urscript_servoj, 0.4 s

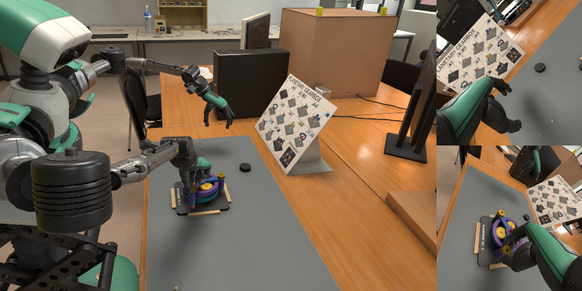R joints 126 51 -121 123 87 -35 13, 456 -59 830, 0 0 -100, 50 86 0, 17, tips 15 30 124, 24 62 125, 7 61 125, -10 43 56, -22 42 51. L joints 115 70 -104 102 81 -50 20, 596 297 861, 0 0 -100, -96 28 0, 67, tips 15 -6 124, 24 -88 125, 6 -87 125, -10 -40 66, -21 -39 60. Torso joints 156. Base. Camera 401 -785 1377, 16 86 -49, 98 -17 2
servoj([2.2051, 0.8946, -2.1145, 2.1536, 1.5126, -0.6128, 0.2256]) # right
rq_move(211) # right
set_thumb([0.015, 0.030, 0.124]) # right
set_index([0.024, 0.062, 0.125]) # right
set_middle([0.007, 0.061, 0.125]) # right
set_ring([-0.010, 0.043, 0.056]) # right
set_little([-0.022, 0.042, 0.051]) # right
servoj([1.9984, 1.2215, -1.8136, 1.7789, 1.4103, -0.8690, 0.3482]) # left
rq_move(78) # left
set_thumb([0.015, -0.006, 0.124]) # left
set_index([0.024, -0.088, 0.125]) # left
set_middle([0.006, -0.087, 0.125]) # left
set_ring([-0.010, -0.040, 0.066]) # left
set_little([-0.021, -0.039, 0.060]) # left
set_torso([0.156])
set_base([0.000, 0.000, 0.0000])

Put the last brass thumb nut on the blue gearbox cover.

servoj([2.2064, 0.8012, -2.0861, 2.2968, 0.9620, -0.9686, 1.3261]) # right
rq_move(250) # right
set_thumb([0.016, 0.046, 0.120]) # right
set_index([0.022, 0.055, 0.123]) # right
set_middle([0.006, 0.053, 0.122]) # right
set_ring([-0.011, 0.043, 0.056]) # right
set_little([-0.021, 0.041, 0.052]) # right
servoj([1.9990, 1.2225, -1.8132, 1.7795, 1.4104, -0.8693, 0.3479]) # left
rq_move(79) # left
set_index([0.024, -0.087, 0.125]) # left
set_base([0.000, 0.000, -0.0001])
